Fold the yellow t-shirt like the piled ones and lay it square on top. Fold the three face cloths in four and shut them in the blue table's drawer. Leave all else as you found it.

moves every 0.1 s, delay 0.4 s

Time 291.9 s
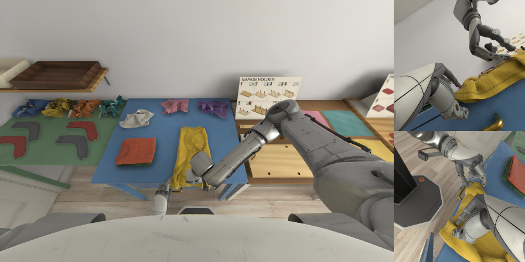C555 R505680297547588500412547503003t516536634i517564635m507547580r489543571e579588326 L464689295514557581501582443038t512487634i516412635m507453580r490457571e430628178 E500554

R502489499500500509500t499495500i499505500 L500498501t500497500i500505500
R505485498500500511500t500499500i500502500 L500496499t500501500i500501500
R507483498500500511500t499496500i500504500 L500495499i500501500
R509484497500501511500t500499500i500502500 L500494499t500497500i500505500m500500499r500500499
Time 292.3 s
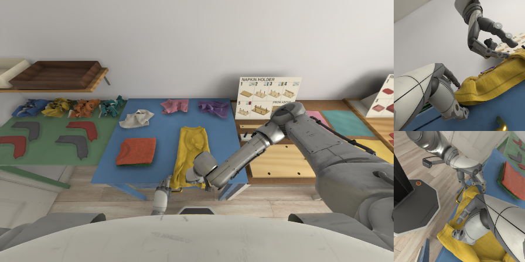C555 R504679296540592501408540503008t516533634i517568635m507547580r489543571e583589324 L464689300514557581500582442038t512487634i516412635m507453580r490457571e430629180 E500554

R509487498502504511500t499495500i499505500 L500495499t500500499i500500501m500499500r499500500
R510491497504507510500t500498500i500502500e535511474 L500496499t500502500i500500501
R510494496505510509500t500496500i500503500e534518468 L501497499t500499500i500498500m500500501r500500501
R511496495506512509500t500499500e533522462 L500497498t500498500
